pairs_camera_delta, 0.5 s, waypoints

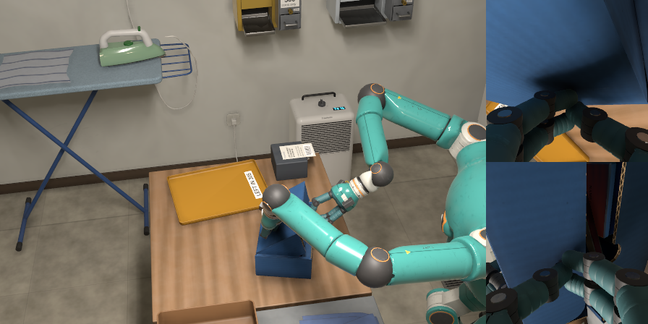R 200 161 1847, -80 54 24, 59 69 42, 0, tips 0 -4 145, 12 4 146, -12 4 147. L 80 183 1815, -2 39 92, -50 79 -35, 0, tips 0 8 143, 12 1 144, -12 0 144. Base. Camera 2197, -4 -79 -61

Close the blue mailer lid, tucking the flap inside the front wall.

R: position x=+3 y=+25 z=+19 rotation rx=+0.0 ry=-0.2 rz=+0.2 thumb thumb_x=+0 thumb_y=+7 thumb_z=-3 index index_x=+0 index_y=-6 index_z=-3 middle middle_x=+0 middle_y=-6 middle_z=-3 | L: position x=+9 y=+11 z=+7 rotation rx=-3.5 ry=-0.9 rz=+0.0 thumb thumb_x=+0 thumb_y=+3 thumb_z=+1 index index_x=+0 index_y=-2 index_z=+1 middle middle_x=+0 middle_y=-2 middle_z=+1 | base forward=+0 left=+0 turn_left=+0.0
